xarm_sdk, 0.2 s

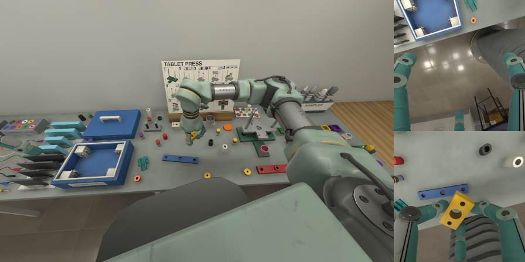R 438 -113 195, 0 0 -100, -89 -45 0, 37, tips 0 -28 147, 21 15 145, -21 15 145. L 329 331 450, 0 0 -100, 0 -100 0, 142, tips 0 82 147, 71 -41 147, -71 -41 147. Base. Camera 98 -22 681, 59 -20 -78, -31 -95 0
right.set_servo_cartesian([438.4, -113.0, 195.1, -179.8, -0.2, -63.4])
right.set_gripper_position(221)
right.move_thumb(0.0, -28.4, 146.9)
right.move_index(20.6, 14.9, 144.7)
right.move_middle(-20.8, 14.9, 144.9)
left.set_servo_cartesian([328.6, 330.8, 450.4, 179.9, 0.1, 0.1])
left.set_gripper_position(850)
left.move_thumb(0.0, 82.0, 146.6)
left.move_index(71.1, -41.1, 146.5)
left.move_middle(-71.1, -41.0, 146.5)
base.move(0.0, 0.0, 0.0)

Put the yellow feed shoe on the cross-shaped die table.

right.set_servo_cartesian([449.9, -179.8, 225.9, -179.9, -0.2, -79.4])
right.set_gripper_position(132)
right.move_thumb(0.0, -18.5, 143.3)
right.move_index(15.6, 8.8, 142.6)
right.move_middle(-16.7, 8.1, 142.7)
left.set_servo_cartesian([328.6, 330.6, 450.6, 180.0, 0.1, 0.1])
base.move(0.0, 0.1, 0.0)
